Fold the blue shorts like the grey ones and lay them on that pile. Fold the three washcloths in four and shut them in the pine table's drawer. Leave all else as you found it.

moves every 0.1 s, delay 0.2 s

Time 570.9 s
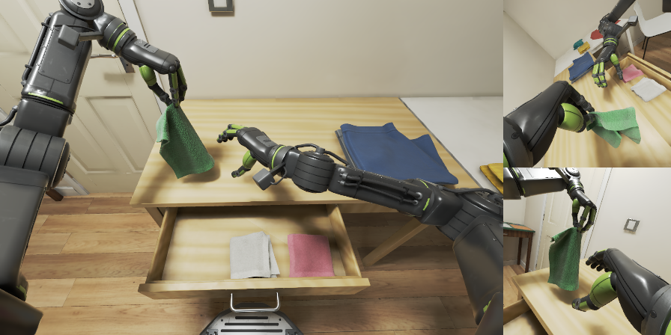C549 R485595343437574525467445577078t515500624i521593625m504593625r487594622l472595607e597586294 L451570365514599493401514500000t516464624i521449626m502452626r487453622l472451609e409561308 E500549

R502511509488504510500e498507496
R501510510488503510500
R501511511488503510500
R501511512488503509500
R500512512488503509500
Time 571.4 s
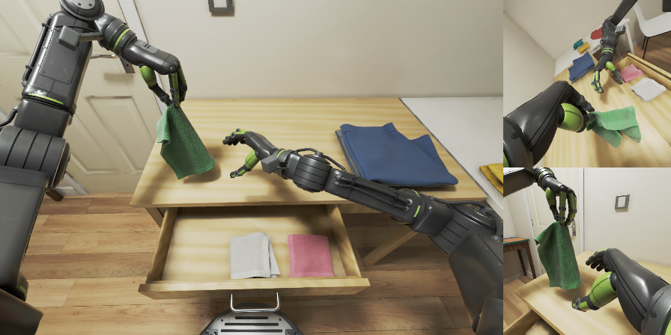C549 R485601349424564513483461591078t515500624i521593625m504593625r487594622l472595607e595593290 L451570365514599493401514500000t516464624i521449626m502452626r487453622l472451609e409561308 E500549

R500512513488503510500
R500512514488504510500
R499512514488504509500
R499513514488503509500
R498512514489503509500
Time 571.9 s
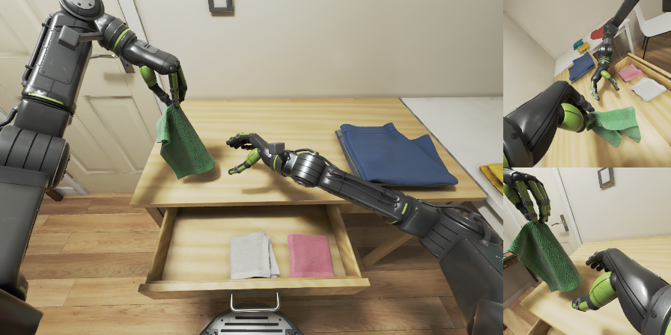C549 R484607355415552506494479598078t515500624i521593625m504593625r487594622l472595607e593596290 L451570365514599493401514500000t516464624i521449626m502452626r487453622l472451609e409561308 E500549

R498510513491503508500
R499508509493502506500
R499505506495502504500
R500502503497501502500
hold
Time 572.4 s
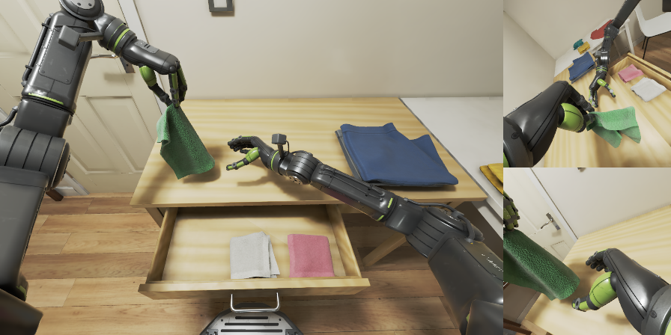C549 R483614362408539501500498600078t515500624i521593625m504593625r487594622l472595607e589597291 L451570365514599493401514500000t516464624i521449626m502452626r487453622l472451609e409561308 E500549

hold
hold
hold
R496500497501502501500t500494500i500506500m500506500r500506500l500505498
R491501495501505501500
R487502494502508502500
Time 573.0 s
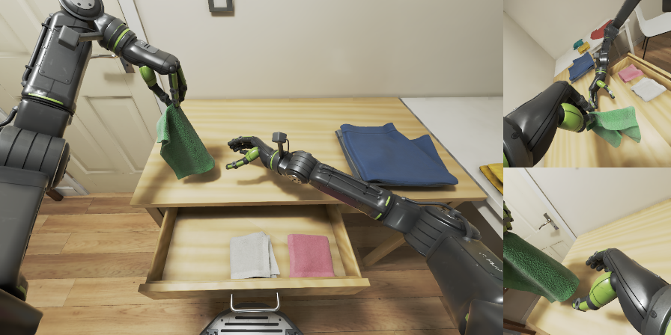C549 R483614363407538501501500600078t515500624i521593625m504593625r487594622l472595607e588597292 L451570365514599493401514500000t516464624i521449626m502452626r487453622l472451609e409561308 E500549

R485502494503510503500
R484504494503512503500e465536475
R484504495502512503500e463531476
R484503497502510503500e463526478
R485504498502508503500
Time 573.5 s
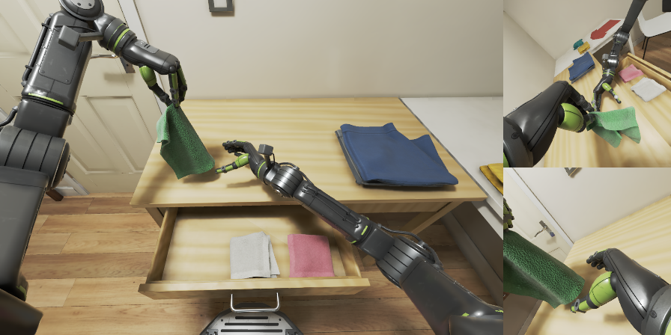C549 R476616362407534516516497599090t515494624i521599625m504599625r487600622l473598605e575614282 L451570365514599493401514500000t516464624i521449626m502452626r487453622l472451609e409561308 E500549

R485504500
R485504501
R486503502
R488503502
R491502502
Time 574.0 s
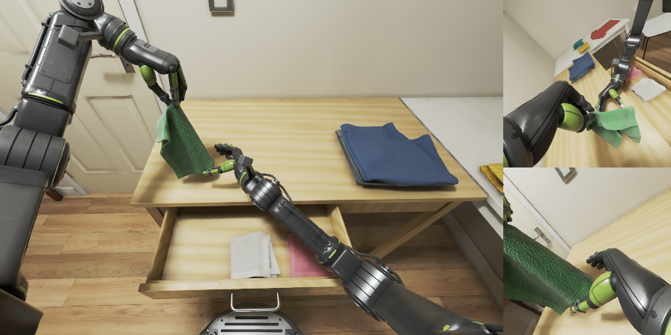C549 R467618362409530528527496596090t515494624i521599625m504599625r487600622l473598605e560623274 L451570365514599493401514500000t516464624i521449626m502452626r487453622l472451609e410561308 E500549

R494501502
hold
hold
hold
hold
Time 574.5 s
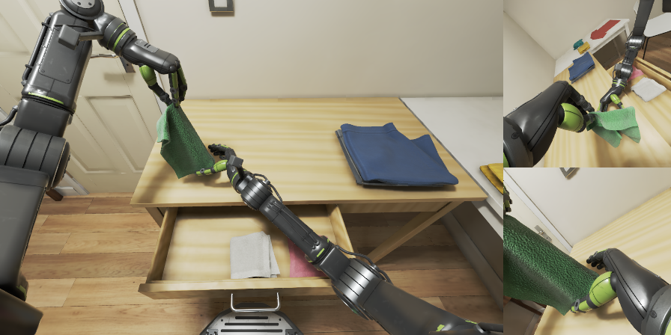C549 R463620363409530527527496596090t515494624i521599625m504599625r487600622l473598605e555623275 L451570365514599493401514500000t516464624i521449626m502452626r487453622l472451609e410561308 E500549

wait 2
Rt500505500i500495500m500495500r500495500l500496502
hold
Rt500504500i500495500m500495500r500495500l500496502
Rt499504500i500495500m500495500r500495500l500496502
Rt499504500i500495500m500495500r500495500l500496502
Rt500504500i500495500m500495500r500495500l500496501
